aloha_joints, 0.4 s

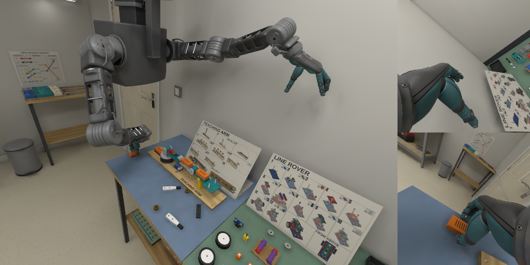R joints 31 24 -120 103 55 -50 -71, -32 -45 876, -1 0 -100, -95 30 1, 43, tips 15 18 124, 24 76 125, 6 76 125, -10 40 67. L joints 95 -7 -63 27 34 -73 28, 790 54 1452, 14 25 -96, -99 2 -14, 96, tips 15 12 123, 21 -106 124, 4 -106 125, -13 -107 122. Torso joints 624. Base. Camera 771 -719 1591, -40 78 -47, 86 50 10
[1.661, -0.124, -1.102, 0.477, 0.599, -1.282, 0.480, 1.00, 0.015, 0.012, 0.123, 0.021, -0.106, 0.124, 0.004, -0.106, 0.125, -0.013, -0.107, 0.122, 0.536, 0.428, -2.091, 1.806, 0.958, -0.867, -1.239, 0.44, 0.015, 0.018, 0.124, 0.024, 0.076, 0.125, 0.006, 0.076, 0.125, -0.010, 0.040, 0.067, 0.624, 0.000, 0.000, 0.000]

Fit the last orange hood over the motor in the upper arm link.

[1.661, -0.124, -1.102, 0.477, 0.598, -1.282, 0.480, 1.00, 0.015, 0.012, 0.123, 0.021, -0.106, 0.124, 0.004, -0.106, 0.125, -0.013, -0.107, 0.122, 0.533, 0.425, -2.092, 1.795, 0.959, -0.862, -1.244, 0.38, 0.015, 0.023, 0.124, 0.024, 0.071, 0.125, 0.006, 0.072, 0.125, -0.010, 0.040, 0.067, 0.624, 0.000, 0.000, 0.000]
